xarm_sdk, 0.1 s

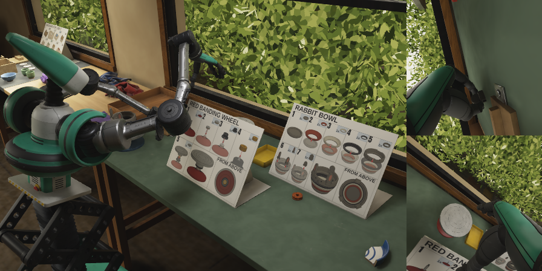R 581 -290 1152, 1 0 -100, 99 -12 1, 96, tips 15 -22 117, 21 117 119, 4 116 119, -13 117 115, -29 114 95. L 714 9 823, 63 52 -58, -63 78 1, 8, tips 16 -30 125, 15 -63 126, 6 -44 67, -10 -42 59, -22 -40 54. Base. Camera -593 -1348 1713, 65 61 -45, 66 -75 -6
right.set_servo_cartesian([581.2, -290.0, 1151.8, 179.6, 0.0, 83.3])
right.set_gripper_position(850)
right.move_thumb(15.2, -22.2, 117.2)
right.move_index(20.8, 116.6, 119.3)
right.move_middle(3.9, 116.5, 119.0)
right.move_ring(-12.6, 116.9, 115.5)
right.move_little(-28.5, 113.9, 95.3)
left.set_servo_cartesian([713.8, 9.3, 822.7, 179.3, 54.7, -141.7])
left.set_gripper_position(75)
left.move_thumb(16.4, -30.0, 124.6)
left.move_index(15.3, -63.3, 125.9)
left.move_middle(6.4, -43.7, 66.9)
left.move_ring(-9.9, -41.8, 59.2)
left.move_little(-21.5, -40.5, 53.7)
base.move(0.0, 0.0, 0.0)

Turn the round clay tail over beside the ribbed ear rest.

right.set_servo_cartesian([581.1, -289.7, 1152.3, 179.6, 0.0, 83.3])
right.move_thumb(14.7, -22.5, 116.6)
right.move_index(21.3, 119.2, 116.4)
right.move_ring(-12.5, 116.5, 116.1)
right.move_little(-28.5, 114.1, 95.5)
left.set_servo_cartesian([714.7, 9.4, 823.9, 179.7, 54.8, -141.5])
left.set_gripper_position(86)
left.move_thumb(16.5, -29.3, 124.4)
left.move_index(15.3, -63.9, 125.6)
left.move_middle(6.2, -43.7, 66.4)
left.move_ring(-9.9, -42.0, 59.2)
left.move_little(-21.0, -40.2, 53.1)
base.move(0.1, 0.0, 0.0)
